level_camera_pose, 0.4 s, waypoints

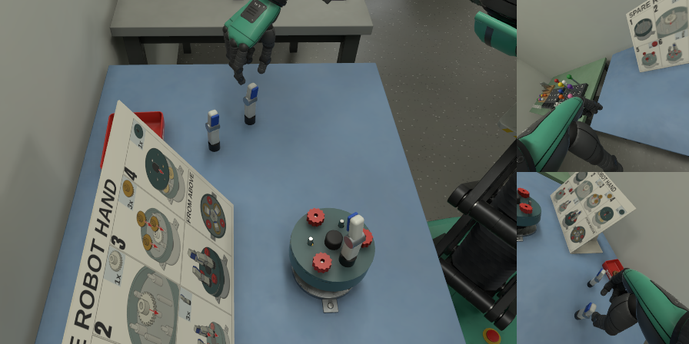R -2 549 680, 0 100 -1, -75 0 -66, 20, tips 15 23 124, 15 72 125, 7 44 74, -10 41 66, -22 40 59. L 342 444 76, 0 100 0, 75 0 66, 96, tips 15 12 123, 21 -106 124, 4 -106 125, -12 -107 122, -28 -104 102. Base. Camera 686, 2 78 62, 100 -2 0
R500637420500600499425500434020t500500500i500500500m500500500r500500500l500500500 L585611269500600500575500566096t500500500i500500500m500500500r500500500l500500500 B500500500

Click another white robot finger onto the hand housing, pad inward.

R499638421500600500425500434020m500500499l501500499
